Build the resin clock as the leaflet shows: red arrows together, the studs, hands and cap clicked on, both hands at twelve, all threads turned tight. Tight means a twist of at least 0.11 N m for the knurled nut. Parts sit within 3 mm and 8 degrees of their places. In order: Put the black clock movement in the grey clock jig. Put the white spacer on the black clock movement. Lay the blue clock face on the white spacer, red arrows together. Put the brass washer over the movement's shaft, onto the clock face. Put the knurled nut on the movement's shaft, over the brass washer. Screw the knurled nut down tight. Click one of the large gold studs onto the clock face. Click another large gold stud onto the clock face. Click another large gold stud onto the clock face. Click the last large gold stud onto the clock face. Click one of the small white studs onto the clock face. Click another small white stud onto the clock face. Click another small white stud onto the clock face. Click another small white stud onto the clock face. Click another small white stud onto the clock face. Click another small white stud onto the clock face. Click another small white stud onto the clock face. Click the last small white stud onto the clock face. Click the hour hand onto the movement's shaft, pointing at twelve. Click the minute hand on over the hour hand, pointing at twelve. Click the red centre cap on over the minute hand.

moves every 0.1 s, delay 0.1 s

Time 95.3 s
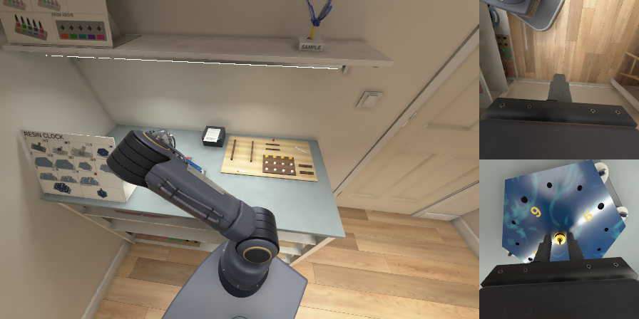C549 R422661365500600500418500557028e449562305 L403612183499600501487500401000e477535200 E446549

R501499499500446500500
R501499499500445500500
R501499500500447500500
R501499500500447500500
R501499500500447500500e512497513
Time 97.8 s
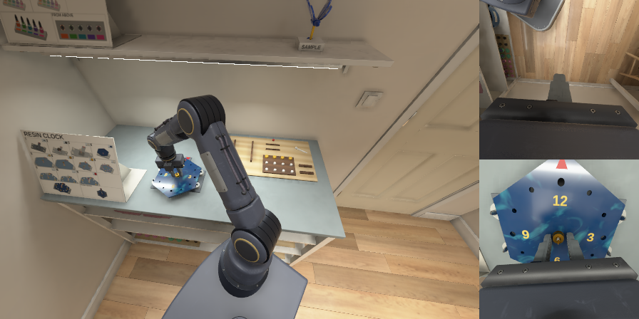C549 R422661365500600500600500504026e476556333 L403612183499600500487500401000e477535200 E446549

hold
hold
R501499499500502500500
R501500499500511500500
R501500499500523500500
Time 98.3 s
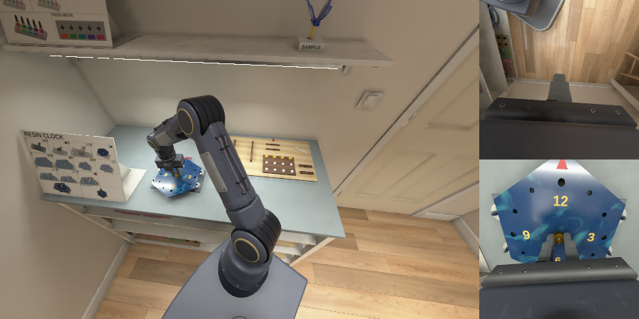C549 R422661365500600499600500501018e476556333 L403612183499600500487500401000e477535200 E446549

R501500499500538500500
R501500499500549499500
R502500499500553499500
R502499499500554500500e487498486
R502499499500555499500
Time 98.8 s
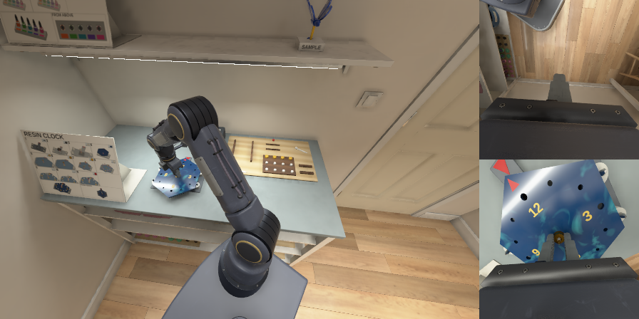C549 R421661365499600500571500429018e472555329 L403612183499600500487500401000e477535200 E446549

R502500499500555499500
R502500499500555499500
R502499499499555499500
R503499498499554499500e485502485
R503499498500555499500
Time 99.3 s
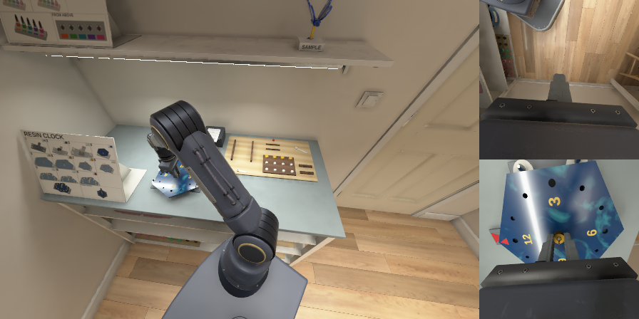C549 R421661366500600500477500403018e465555321 L403612183499600500487500401000e477535200 E446549

R502500498500555499500
R502500498499555499500
R502500498499555499500
R502500498500554499500e483507483
R502499497500555500500
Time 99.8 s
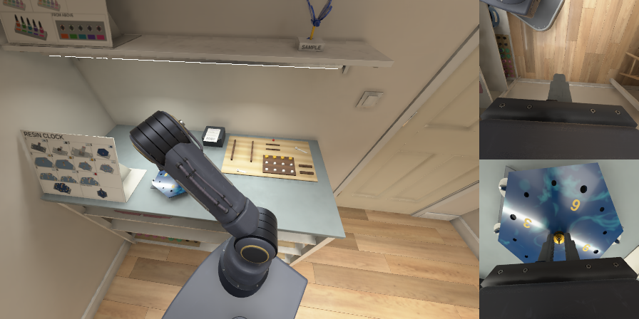C549 R422661366500600500405500468018e458557314 L403612183499600500487500401000e477535200 E446549

R502499497500555500500
R501500497499555499500
R501500498499555499500e483512485
R501499498499554500500
R501499498500554500500
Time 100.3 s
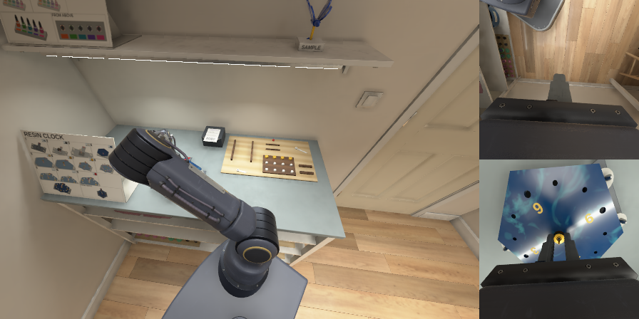C549 R422662366500600500423500564018e450561305 L403612183499600500487500401000e477535200 E446549

R501499498500555500500
R501499498500554500500e485515487
R500499498499554500500
R500499498499554499500
R500499498500554499500
